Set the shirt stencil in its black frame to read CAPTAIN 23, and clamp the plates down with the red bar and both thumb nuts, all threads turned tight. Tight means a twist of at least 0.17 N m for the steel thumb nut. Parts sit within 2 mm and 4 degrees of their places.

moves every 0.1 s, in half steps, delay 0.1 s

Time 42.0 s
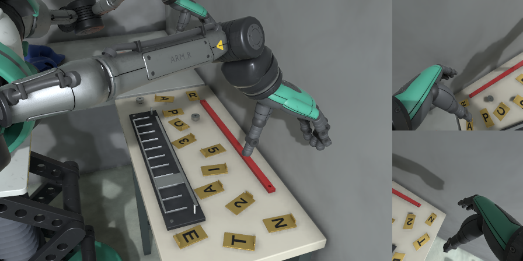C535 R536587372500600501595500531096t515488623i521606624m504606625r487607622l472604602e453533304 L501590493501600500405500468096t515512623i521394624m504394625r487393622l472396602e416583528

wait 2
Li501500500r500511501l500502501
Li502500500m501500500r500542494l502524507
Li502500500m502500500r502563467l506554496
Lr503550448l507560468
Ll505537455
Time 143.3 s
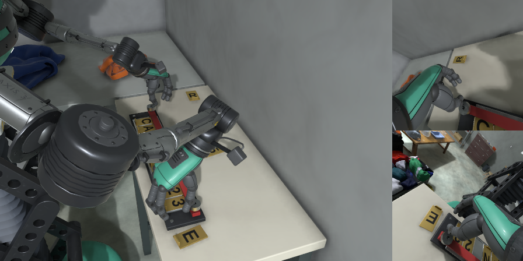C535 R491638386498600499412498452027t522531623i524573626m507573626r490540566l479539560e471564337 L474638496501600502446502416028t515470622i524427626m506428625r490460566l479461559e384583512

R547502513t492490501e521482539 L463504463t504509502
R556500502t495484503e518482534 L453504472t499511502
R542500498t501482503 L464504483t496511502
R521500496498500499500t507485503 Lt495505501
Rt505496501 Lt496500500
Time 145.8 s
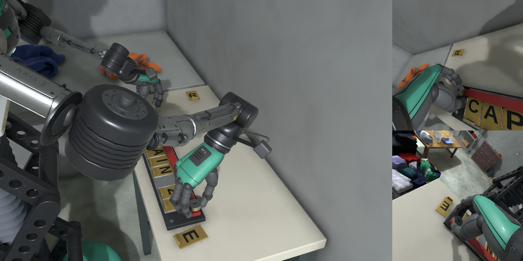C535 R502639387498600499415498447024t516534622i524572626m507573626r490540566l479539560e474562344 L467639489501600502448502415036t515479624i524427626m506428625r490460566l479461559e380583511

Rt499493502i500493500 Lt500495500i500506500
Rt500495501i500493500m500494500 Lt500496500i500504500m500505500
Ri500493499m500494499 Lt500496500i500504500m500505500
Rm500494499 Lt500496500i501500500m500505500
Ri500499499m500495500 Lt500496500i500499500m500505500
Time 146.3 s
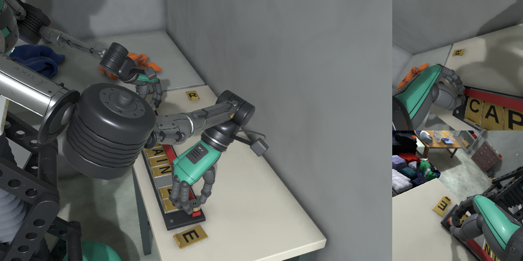C535 R500638388498600499416498446023t515526624i524563626m507563625r490540566l479539560e474562344 L467639490501600502448502415023t515472624i524434626m506435625r490460566l479461559e380583511

Rt501505499i499496499m500499500 Lt500499500i500501500m500501500
Rt501514497i499492498m499495498r500500498l500500498 Lt501491498i499506499m500504498r500500499l500499499
Rt502523493i498487496m499491495r500500497l501500497 Lt501484494i499510497m500508496r500500497l501500497
R500498500500506500500t502517495i498489496m499492496r500500497 L500500500500504500500t501483494l501500497
R497496501500532500500t502515496m500493497r500500497l501501497 L500498500500532500500t501483495i498510498m499509497r500500497l501499497
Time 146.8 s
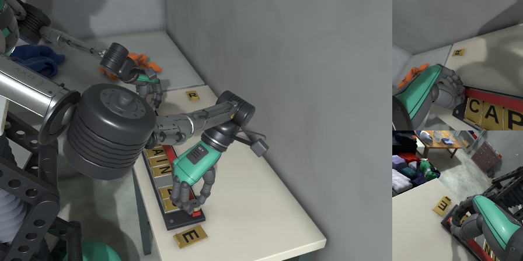C535 R500638388498600499415498447018t514529624i524562626m506562625r490540563l479539557e474562344 L467639489501600502447502415018t515469624i524436625m506437625r490460563l479461557e380583512

R494494504501562503500t503515496r500500497e493502480 L500496500500562500500i498509498r500500497l501500498
R493494506501580503500t504518495i498489497m500492497r500500497l500500498 L500496500500580500500r500500497l500500498
R496496505502584501500t506522493i498489496m499491496r500500497l500500498 L498498499498582499500r500500497l500500498
R496496505502584501500t507524492i497488496m499490496l500500498 L498498499498582499500
R496496505502584501500i497489496r500501498l500501498 L498498499498582499500r500499497l500499498
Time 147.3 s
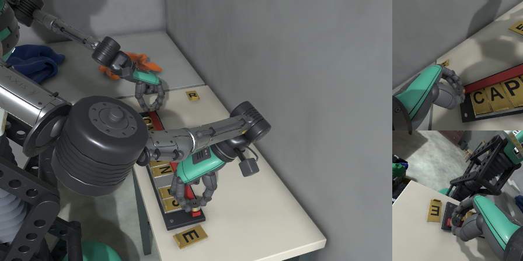C535 R500638388497600501400497508017t510528624i524559625m506561625r490540559l479540553e471564336 L467639490501600501407502463018t516469624i524436626m505438625r491460559l479460553e372570524

R498496506502586501500t510524492m500491496l500501498e474498437 L498498499498584499500
R498496504500584500500t512524492r500501498 L498498499498582499500
R498496504500580500500 L498498499498578499500r499499499l500499499
R498496506503576499500 L498500499498572499500t500483494i499510497m501509496e524454521
R498496506503572499500t515523492i497490496m500489495r499502499l500501499 L498500499497568501500t499480493i499511497m501510496l500499499
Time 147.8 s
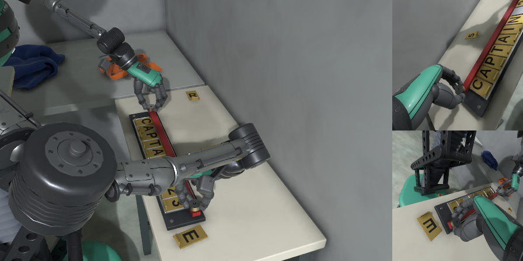C535 R500638388498600502429497570016t508529623i524559625m506560624r490541556l478541551e463563321 L467638490502600500405502531017t517469624i524436626m505438625r490458557l478459551e374556531

R497496501502570501500 L496498498499568502500t498478492i498512496m501511495r500499499
R496496498500570500500t517524492i498489496m499491496 L496498498500568500500t498477491i498513495
R494496498501576498500 L496498498500574500500t497478491r500499499
R494496498501582498500t521523492i497488495 L496498498498580499500i498513496
R494496498500586500500e469462450 L497498497498584499500
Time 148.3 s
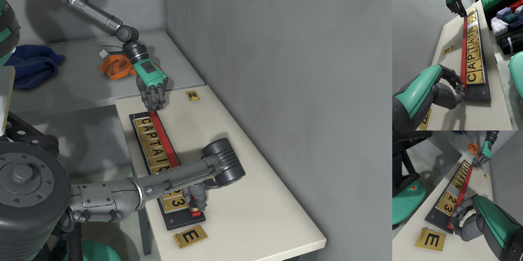C535 R501638388499600503484497599012t503532622i525559625m506559624r490543556l478542551e455559308 L468638490501600499440501580017t518468624i525435625m506438625r490457556l478458551e382555531

R493496497500584500500i496486495 L495498496498584499500
R486496496500580500500t512517494i497489496m500494497 L493496495499580502500t494478492
R481496499502574501500e467494475 L493496497500574500500
R480494500502572501500e458520482 L494496498500572500500t489478492
R482496501499574502500e453540489 L494496500500574500500
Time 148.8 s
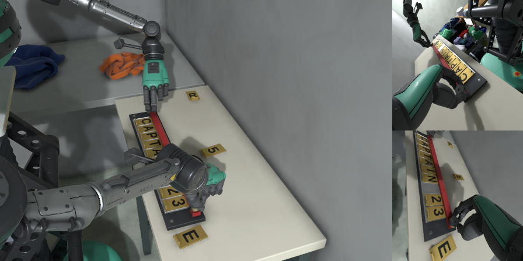C535 R502638388500600503550498587002t501542618i524560625m506557623r490543556l478542551e448556301 L468638489500600498503502600015t525468624i524436625m506439624r490457556l478458551e395560526

R482498501499570502500t515512497i498484495m500491497e458544498 L496496500500568500500t485479491
R484500502500560500500e468538504 L497496501500556500500t482479491
R484500502500550500500 L496496500500548500500
R482500501500546500500 L492498499502546501500m501507497
R483500499499546502500 L490498498502546501500
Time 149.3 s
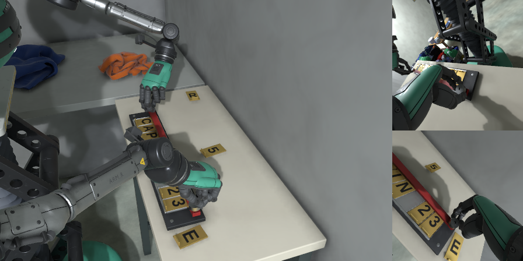C535 R502638388501600503586498551000t501549616i525556625m506558624r490543556l478542551e440565302 L469638489500600497548502587016t521468624i524434626m505441624r490457556l478458551e407562520

R482500501497546501500 L489498500500546500500
R482498501497546501500t515503501i496490496 L488496504500546500500t497480492i498515495m501504498e531490487
R482498501497546501500 L488496508503546499500t506488497i497518494m500504499e531486489
R482498501499544502500 L491496511503544499500t513489497i498514496m500505498e526488489
R484500502499544502500 L493498512503544499500t513489497m499506497
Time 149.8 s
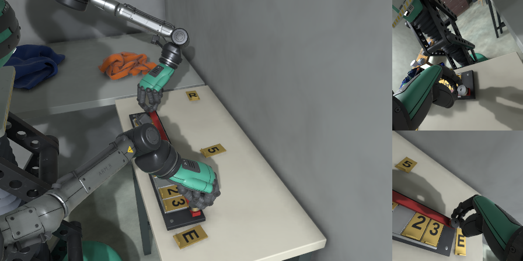C535 R502638388502600502599498515000t502553615i525557625m506559625r490543556l478542551e436575308 L468638487499600497579502562000t505455619i523438625m506447622r490457556l478458551e415560516

R484502502497536501500 L495500513502534501500t512488496i498514495m499505497
R484502502497520501500t514502502i495485495m499485494 Li498515495m500505498
L491500516504504500500i498516495
Lt510486495
R483504504498500504500
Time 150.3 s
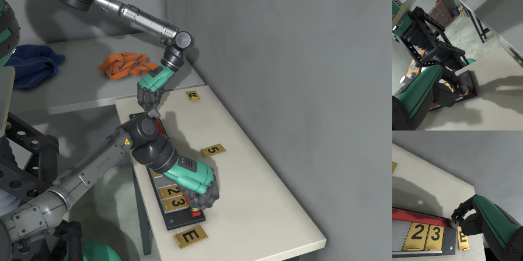C535 R502637387502600502600498498000t503554616i524557626m507559626r490543556l478542551e435579312 L468638487499600498587502549000t507455620i523437626m506449622r490457556l478458551e418560514

L493502517502500501500
Li498518494m499505498
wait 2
Rt510499501i498487495m499488494r500500501l500500501 Lt509488496i499515495m500504498r500500501l500500501
Rt508487505i499498498m500498497r500499504 Lt508502501i500505498m500494501r500500503l501501503
Rt508473508i500511499m500509499r500498508l501498505 Lt508517504i500494499m501484502r500502508l501502507
